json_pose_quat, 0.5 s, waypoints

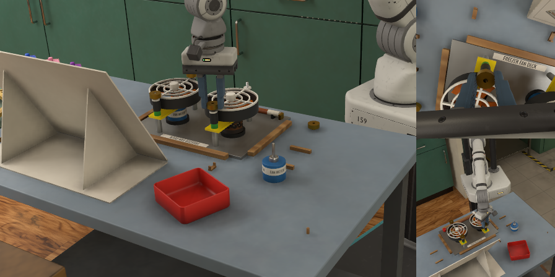R 589 -136 114, 1 0 -100, 56 -83 0, 25. Base. Camera 1481 894 699, -58 -68 -44, -74 67 -7
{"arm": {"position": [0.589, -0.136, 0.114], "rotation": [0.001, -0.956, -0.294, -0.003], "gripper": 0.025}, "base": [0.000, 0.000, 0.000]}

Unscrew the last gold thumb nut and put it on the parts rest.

{"arm": {"rotation": [-0.004, -0.655, -0.755, -0.001], "gripper": 0.000}}
